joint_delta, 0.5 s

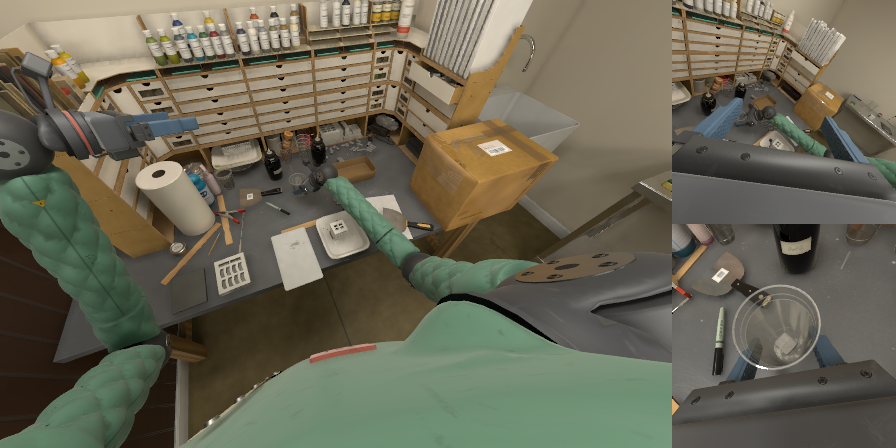R joints 24 17 -21 84 -137 57 -26, 912 -146 53, 55 48 -68, 66 -75 0, 65. L joints 30 16 -2 138 -113 87 9, 622 110 576, 49 -83 -26, -81 -54 22, 110. Torso joints 849. Camera 133 -26 799, 56 -22 -80, -36 -93 0

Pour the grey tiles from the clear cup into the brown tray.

R529539533517549553489498 L501500500500500500500500
